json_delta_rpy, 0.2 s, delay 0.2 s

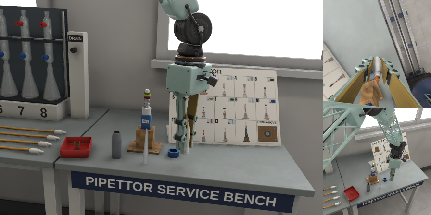R 822 382 76, 1 0 -100, -50 -86 -1, 25. Base. Camera 835 -448 430, -10 95 -29, 99 12 5

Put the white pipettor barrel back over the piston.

{"arm": {"position": {"x": -27.2, "y": 6.0, "z": 35.0}, "grip": 0.12}}
